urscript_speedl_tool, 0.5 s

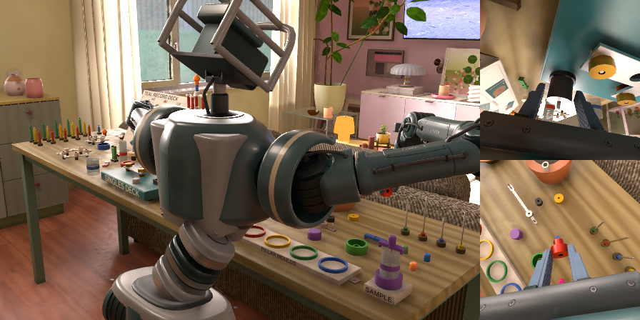R 383 397 1194, -14 87 48, 96 0 28, 27. L -348 484 1848, -46 79 40, -66 0 -75, 50. Base. Camera 562, 0 26 96, 100 0 0

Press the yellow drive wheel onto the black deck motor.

speedl(in_tool([0.000, 0.000, 0.000, 0.00, 0.00, 0.00]), a=5) # right
rq_move(212) # right
speedl(in_tool([0.055, 0.002, -0.162, -0.13, 0.13, -0.18]), a=5) # left
rq_move(140) # left
set_base([0.000, 0.000, 0.000])
